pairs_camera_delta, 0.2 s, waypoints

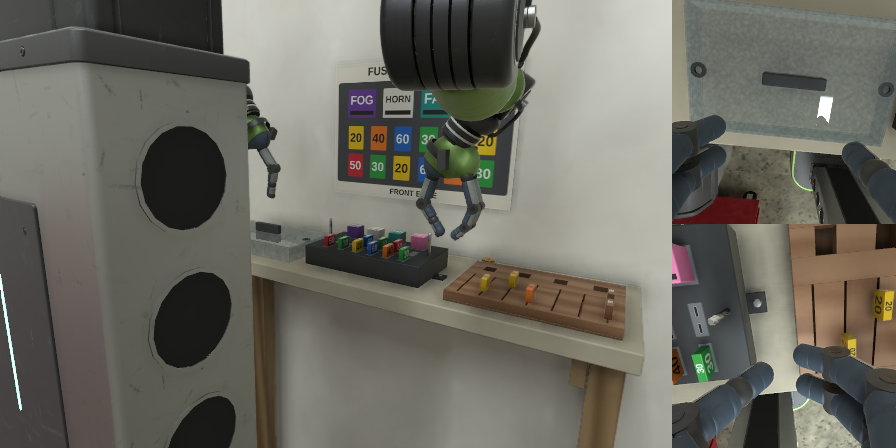R 190 7 738, 2 98 20, 83 9 -55, 14, tips 0 -16 145, 12 15 146, -12 15 146. L -179 -77 949, 0 97 25, 84 14 -53, 80, tips 0 50 145, 12 -48 147, -12 -48 147. Base. Camera 1118, 1 -98 -22

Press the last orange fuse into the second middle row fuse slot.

R: position x=+47 y=+20 z=-42 rotation rx=+0.2 ry=-0.2 rz=+1.1 grip=+1 thumb thumb_x=+0 thumb_y=+0 thumb_z=+0 index index_x=+0 index_y=+0 index_z=+0 middle middle_x=+0 middle_y=+0 middle_z=+0 | L: position x=+0 y=+0 z=+0 rotation rx=+0.1 ry=+0.0 rz=+0.0 grip=+1 thumb thumb_x=+0 thumb_y=+0 thumb_z=+1 index index_x=+0 index_y=+0 index_z=+0 middle middle_x=+0 middle_y=+0 middle_z=+0 | base forward=+0 left=+0 turn_left=+0.0
